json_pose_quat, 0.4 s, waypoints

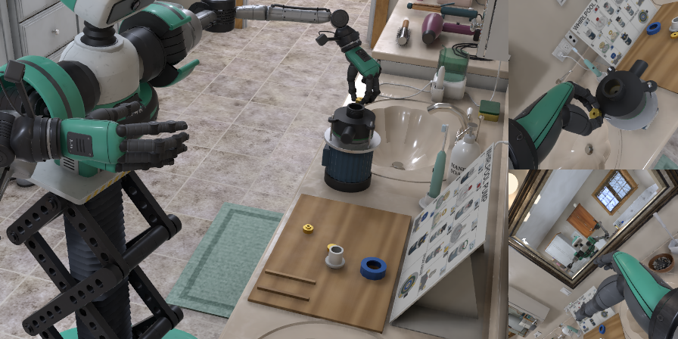R 425 -335 585, 31 95 -4, 95 -31 6, 96, tips 15 -12 123, 21 106 124, 4 106 125, -13 107 122, -28 104 102. L 387 636 227, -1 1 -100, -98 20 1, 16, tips 18 -32 124, 24 -61 125, 6 -64 125, -9 -41 57, -21 -40 52. Base. Camera 1015 -1106 1077, -41 75 -51, 87 50 4
{"right": {"position": [0.425, -0.335, 0.585], "rotation": [0.389, -0.570, -0.442, -0.573], "gripper": 0.096, "thumb": [0.015, -0.012, 0.123], "index": [0.021, 0.106, 0.124], "middle": [0.004, 0.106, 0.125], "ring": [-0.013, 0.107, 0.122], "little": [-0.028, 0.104, 0.102]}, "left": {"position": [0.387, 0.636, 0.227], "rotation": [0.002, 0.633, -0.774, -0.007], "gripper": 0.016, "thumb": [0.018, -0.032, 0.124], "index": [0.024, -0.061, 0.125], "middle": [0.006, -0.064, 0.125], "ring": [-0.009, -0.041, 0.057], "little": [-0.021, -0.040, 0.052]}, "base": [0.000, 0.000, 0.000]}

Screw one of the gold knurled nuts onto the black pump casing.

{"right": {"position": [0.426, -0.334, 0.585], "rotation": [0.389, -0.570, -0.443, -0.572]}, "left": {"position": [0.387, 0.640, 0.228], "rotation": [0.007, 0.295, -0.955, -0.005], "gripper": 0.001, "thumb": [0.015, -0.052, 0.117], "index": [0.022, -0.054, 0.122], "middle": [0.006, -0.054, 0.121], "ring": [-0.010, -0.042, 0.056], "little": [-0.021, -0.041, 0.051]}}
